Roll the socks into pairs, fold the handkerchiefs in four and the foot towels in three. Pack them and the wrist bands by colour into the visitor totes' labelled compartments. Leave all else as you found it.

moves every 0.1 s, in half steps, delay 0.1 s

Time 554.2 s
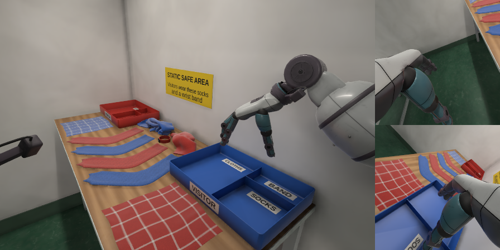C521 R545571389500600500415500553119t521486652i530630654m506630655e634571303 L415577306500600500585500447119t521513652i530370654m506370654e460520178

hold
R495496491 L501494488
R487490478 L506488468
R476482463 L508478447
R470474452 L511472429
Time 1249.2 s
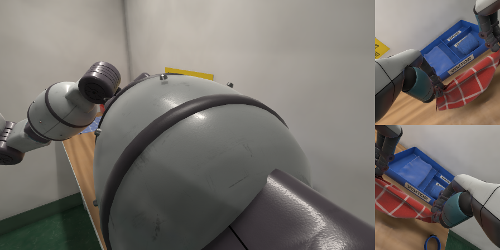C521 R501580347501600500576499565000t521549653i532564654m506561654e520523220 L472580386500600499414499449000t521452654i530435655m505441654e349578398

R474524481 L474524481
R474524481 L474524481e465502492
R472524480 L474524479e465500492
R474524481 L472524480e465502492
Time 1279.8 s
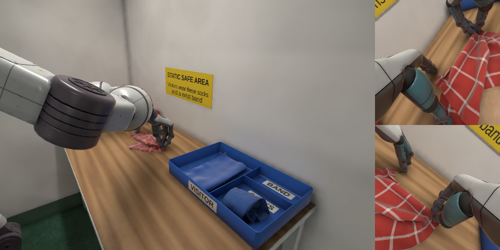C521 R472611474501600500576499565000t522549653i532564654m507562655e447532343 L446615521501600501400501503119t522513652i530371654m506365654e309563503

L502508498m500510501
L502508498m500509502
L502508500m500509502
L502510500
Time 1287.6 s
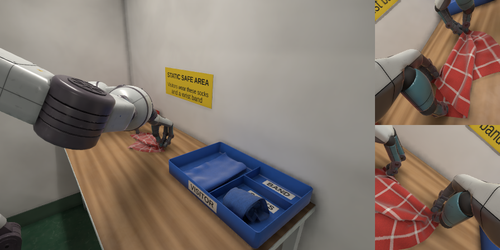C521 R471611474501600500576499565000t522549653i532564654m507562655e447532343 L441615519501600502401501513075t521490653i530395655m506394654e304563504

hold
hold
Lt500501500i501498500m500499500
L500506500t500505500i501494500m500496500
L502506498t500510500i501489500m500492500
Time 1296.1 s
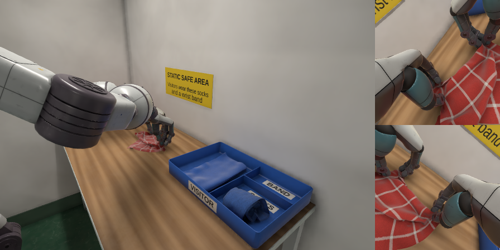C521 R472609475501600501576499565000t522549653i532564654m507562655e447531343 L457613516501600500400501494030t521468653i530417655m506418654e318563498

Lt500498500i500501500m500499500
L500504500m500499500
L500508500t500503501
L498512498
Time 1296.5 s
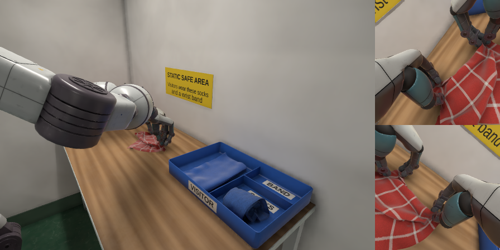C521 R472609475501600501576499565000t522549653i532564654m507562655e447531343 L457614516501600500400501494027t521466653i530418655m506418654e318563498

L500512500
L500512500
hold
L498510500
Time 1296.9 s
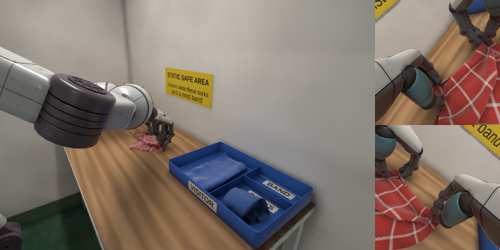C521 R472609474501600501576499565000t522549653i532564654m507562655e447531343 L457615516501600500400501494027t521466653i530418655m506418654e319563498

L500508500
hold
hold
Li501499500
hold
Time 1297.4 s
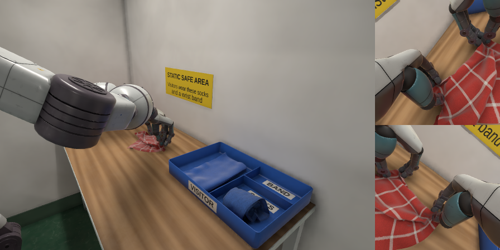C521 R472609475501600501576499565000t522549653i532564654m507562655e447532343 L457615516500600500400500495028t521466653i530418654m506418654e319563498

hold
Lt501501501
Li499500500
hold
hold
Lt502501500
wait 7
L498508500500500500500
hold
hold
hold
Lt502502501
hold
hold
hold
hold
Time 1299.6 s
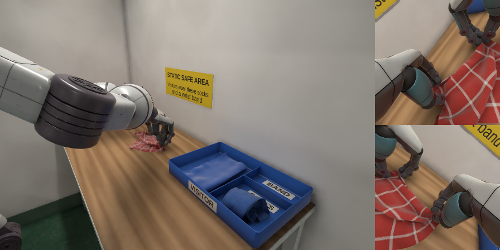C521 R472609475501600501576499565000t522549653i532564654m507562655e447531343 L457615516500600500400500495028t521466653i529418654m506418654e319563498

hold
hold
L500508500
L500508500500500502500t502502500
L500508500500500504500
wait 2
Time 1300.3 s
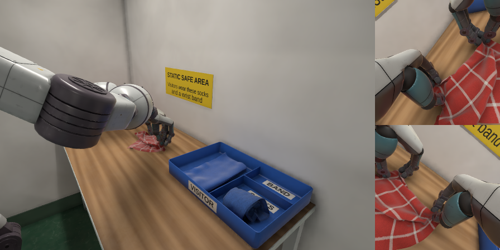C521 R472609475501600501576499565000t522549653i532564654m507562655e447531343 L457615516499600500400499495029t523467653i529418654m506418654e320562498

L498506500
Li501500500
Lt500501500
Lt499500500
Li500499500
L498506500t499496500i500503500m500503500
L494506499t499495500m500504500
L492506501t499495500i500504500m500504500
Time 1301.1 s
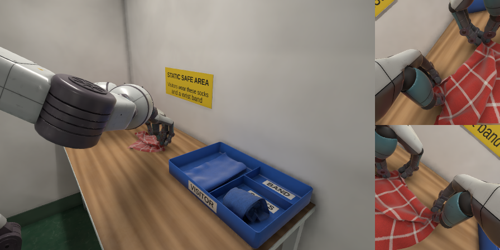C521 R472609475501600501576499565000t522549653i532564654m507562655e447531343 L456615516499600500400499495024t522464653i530420654m506421654e319562498

L492508501t500495500i500504500m500504500
L492508501t500496500i500504500m500504500
L492508501t499496500i500504500m500504500
L492508501t499496500i500505500m500504500
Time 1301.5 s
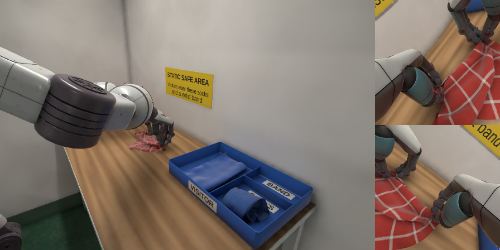C521 R472609475501600501576499565000t522549653i532564654m507562655e447531343 L455615516499600500400499495014t522459653i530424655m506426654e318563498

L492508499t499496500i500505500m500504500
L492508499t500496500i500505500m500505500
L492508501t500496500i500506500m500505500
L492508501t500496500i500506500m500505500
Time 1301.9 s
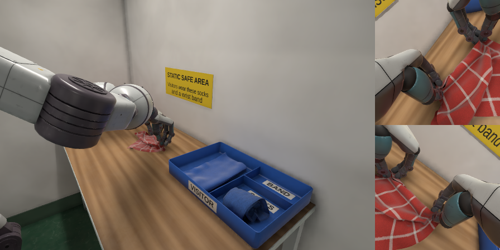C521 R472609475501600501576499565000t522549653i532564654m507562655e447531343 L454615516499600500400499495004t521454653i530428655m506431654e316563499

Lt500496500i500507499m500505500
Lt500496500i500507499m500505500
L498506500t500495500i500507499m500505500
Lt500498499i499507499m500505499
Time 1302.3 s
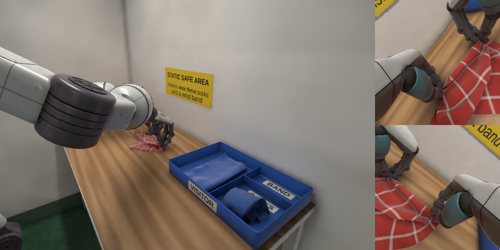C521 R472609475501600501576499565000t522549653i532564654m507562655e447531343 L453615516499600500400499495000t521452654i530434655m506436655e316563499

Lt501491497i499507498
Lt502478492i499515494m501508496
Lt504467486i499521490m501511494
Lt504465485i498522490m501511494
Li499522490
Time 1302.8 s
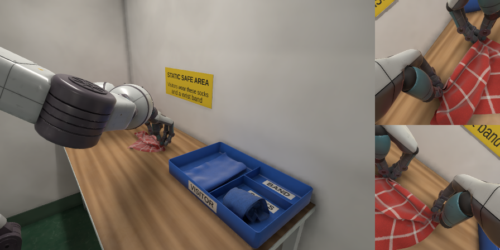C521 R472609475501600501576499565000t522549653i532564654m507562655e447531343 L453615516499600500400499495000t520451654i529436655m505438654e316563499

hold
hold
hold
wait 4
R504490502 L500498502500496500500
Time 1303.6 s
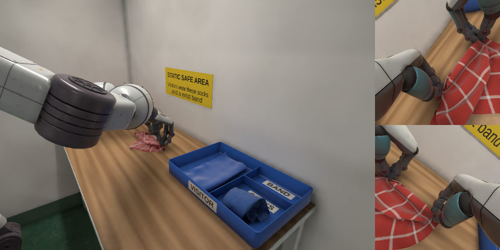C521 R472609475501600501576499565000t522549653i532564654m507562655e447531343 L453615516499600500400499495000t520450653i529438655m505438655e316563499

R507478505500500498500 L498488502500492498500
R509474507 L498476502500488498500
R505478507 L496468502500486498500
R505480505 L494470501500484500500
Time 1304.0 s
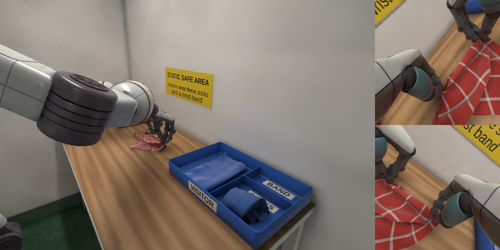C521 R473604476502600501576498565000t522549653i532564654m507562655e448530344 L453610516500600500401500487000t520449653i529438655m505438655e314564499

R505480505500502502500 L494474501500482500500
R507480505 L494474501500482500500
R507480505 L494474501500482500500
R507482505 L496476502500484500500
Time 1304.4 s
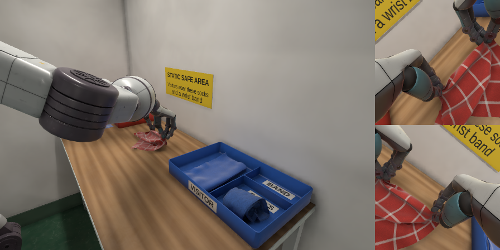C521 R475600477501600501577499564000t522549653i532564654m507562655e449528344 L451604516500600500403500474000t520449653i529438655m505438655e313565498

R504486502 L496480502502486500500
R504490502e506488503 L496486502502490502500
R504492502 L498490500500492502500
L500494500
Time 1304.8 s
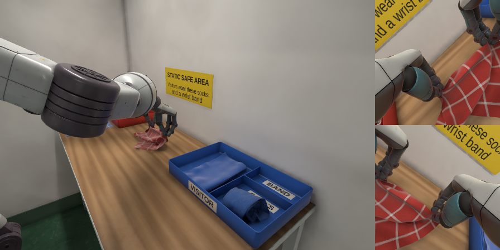C521 R476597477501600501577499564000t522549653i532564654m507562655e450526345 L450601517500600500406500466000t520449653i529438655m505438655e313566497

hold
hold
R500488500 L500488500500498500500
R502476500 L500474502500496500500
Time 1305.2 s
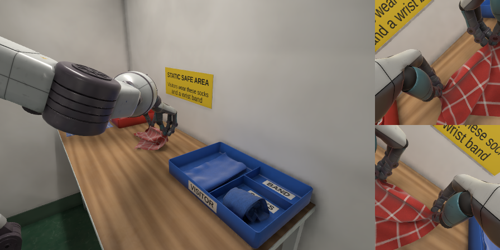C521 R476596477501600501577499564000t522549653i532564654m507562655e450526345 L450600517500600500406500465000t520449653i529438655m505438655e314566497

R504464502 L498458502500494500500
R504460502498498502500 L498454502500492500500
R504454502 L498450500500490500500
R506448503500500502500 L498446502500490500500
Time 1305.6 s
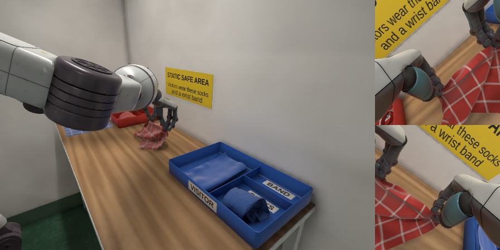C521 R477588478501600500576499565000t522549653i532564654m507562655e452522345 L450590517500600500408500460000t520449653i529438655m505438655e315564498

R506450503e510474501 L500444502500492500500
R508452503e512472503 L500444502500492500500
R507450505 L503444504
R507452505 L505448505500496502500
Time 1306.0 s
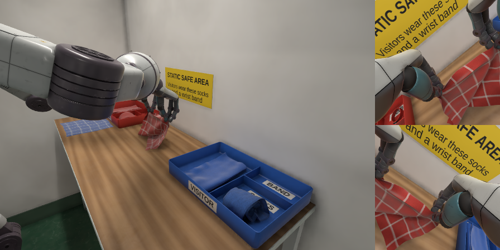C521 R478577478500600500577500564000t522549653i532564654m507562655e454517345 L450579518501600500411501455000t520449653i529438655m505438655e318562500

R509450507 L507446507
R509450507 L507444507502498500500
R507456507 L505452507
R507460507 L505458505500498502500
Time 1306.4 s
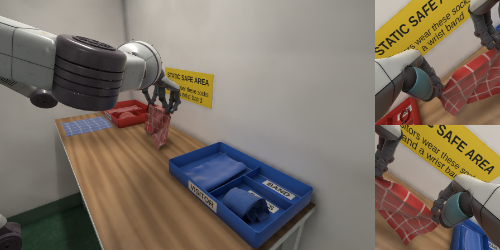C521 R480567480500600500577500564000t522549653i532564654m507562655e455513346 L451568519501600501411501454000t520449653i529438655m505438655e322558502

R505468505 L505466505
R504478502e504482502 L504476502
R502490500 L502486502
R502494500
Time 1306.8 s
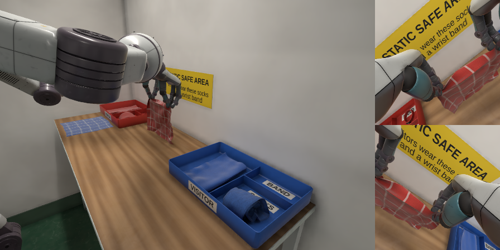C521 R481562481500600500577500564000t522549653i532564654m507562655e456510347 L452562519500600500412500453000t520449653i529438655m505438655e325555503

hold
hold
L500498500500500498500
L500500500
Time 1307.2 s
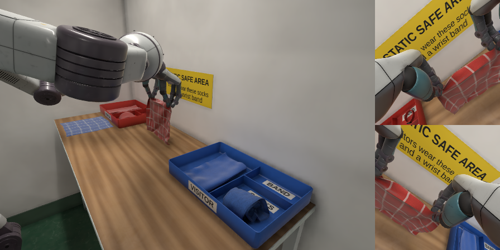C521 R481562480500600500577500564000t522549653i532564654m507562655e456510347 L452562520500600500412500453000t520449653i529438655m505438655e325555503

R500502500
R502500502
hold
hold
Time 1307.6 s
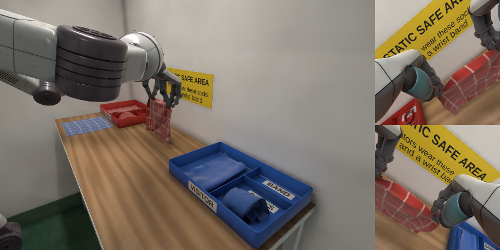C521 R481562481500600500576500564000t522549653i532564654m507562655e456510347 L452562519500600500412500453000t520449653i529438655m505438655e324555503

hold
hold
hold
hold
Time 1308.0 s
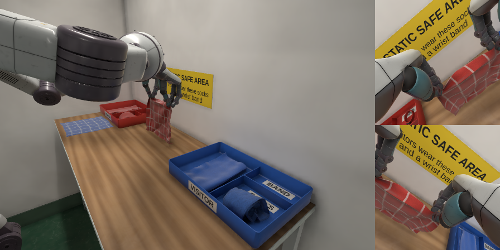C521 R481562481500600500577500564000t522549653i532564654m507562655e456510347 L452562519500600500412500453000t520449653i529438655m505438655e324555503

hold
hold
hold
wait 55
R495506495 L495504495500498500500
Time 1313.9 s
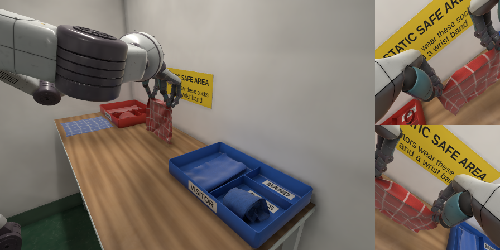C521 R481562481500600500577500564000t522549653i532564654m507562655e456510347 L452562519500600500412500453000t520449653i529438655m505438655e324555503

R489512493 L491510493
R483518488 L485518488500496500500
R482518486 L481520488500496500500
R480522483 L478522485
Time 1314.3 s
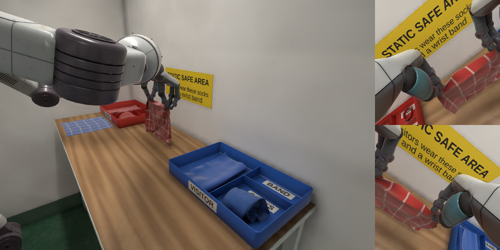C521 R478565479500600500576500564000t522549653i532564654m507562655e455512345 L449565517501600500413501451000t520449653i529438655m505438655e321558502

R478524481 L478524483500498502500e476514499
R476524483 L478522481
R478522483 L478524483500498500500
R476524483 L478524483
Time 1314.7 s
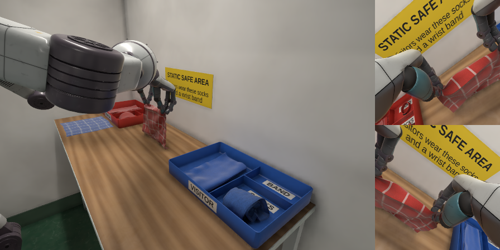C521 R473570475500600500577500564000t522549653i532564654m507562655e455515341 L445570514500600500413500450000t520449653i529438655m505438655e316561501

R478524483 L478524483
R476524483 L478524483
R478524483e498506486 L478524483
R476526483 L476526483
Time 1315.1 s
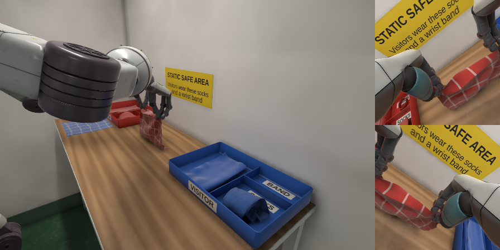C521 R468575471500600500577500564000t522549653i532564654m507562655e454517338 L440575511500600500414500450000t520449653i529438655m505438655e311565499

R478524483 L478524483
R478524483 L478526483
R478524483 L478524483
R478526481 L478524483
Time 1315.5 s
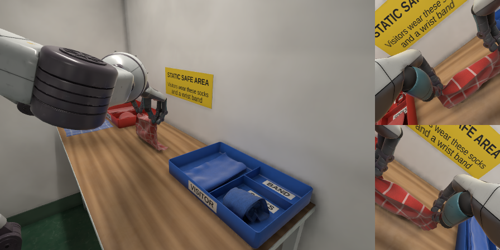C521 R464580468500600500577500564000t522549653i532564654m507562655e453520335 L435580507500600500413500450000t520449653i529438655m505438655e305568498

R476526481 L478524483
R478524483 L478524483
R478524485 L478526483
R478526485 L478526485
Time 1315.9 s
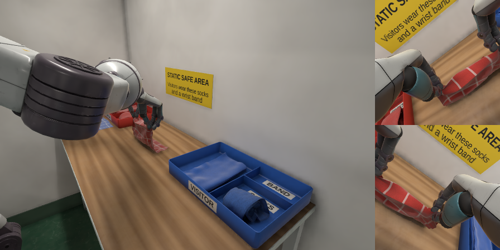C521 R459586464500600500577500564000t522549653i532564654m507562655e451523332 L430585504500600500413500450000t520449653i529438655m505438655e300571496

R478524483e497506488 L478526483
R478526481 L478524483
R478524483 L478526483
R476526483 L478524483
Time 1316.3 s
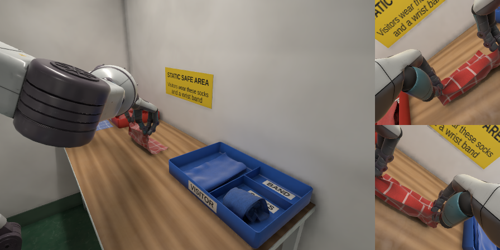C521 R454591461500600500577500564000t522549653i532564654m507562655e450525329 L426591500500600500413500450000t520449653i529438655m505438655e294574494

R478524483 L478524483
R476526483 L478526485
R478524485 L478524485
R480522485 L480522483
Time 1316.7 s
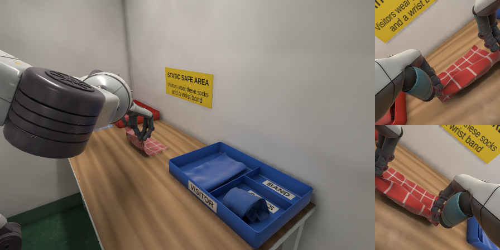C521 R449596458500600500577500564000t522549653i532564654m507562655e448528326 L421596497500600500413500450000t520449653i529438655m505438655e288576492

R484520486 L484518486
R487516488 L487516490
R491512493 L491512493
R494506497 L495506495
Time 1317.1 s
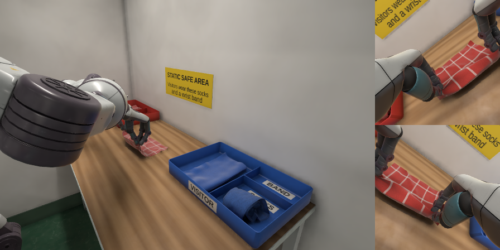C521 R447599455500600500577500564000t522549653i532564654m507562655e447530324 L418599495500600500413500450000t520449653i529438655m505438655e285577490

hold
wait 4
R498498498 L500498500
hold
hold
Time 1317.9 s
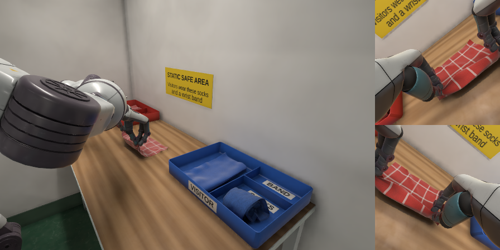C521 R446599455500600500577500564000t522549653i532564654m507562655e447530324 L418599494500600500413500450000t520449653i529438655m505438655e285577490

R500500500
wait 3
R503500504500498500500e503492504 L503502504500498500500
R509502509 L509504507
R516504514500498500500 L513506512500498500500
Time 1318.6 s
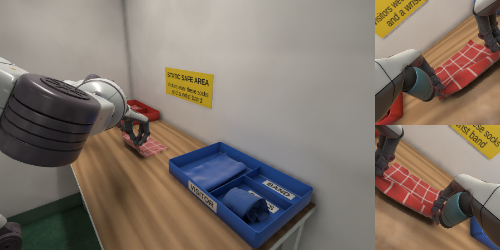C521 R447599456500600500576500565000t522549653i532564654m507562655e448529325 L419599495500600500414500449000t520449653i529438655m505438655e285577490

R516506514500498502500 L514508514
R518506516500498500500 L516508516500496500500
R520504519500498500500 L518506514e515494506
R520508519500496500500 L516510514
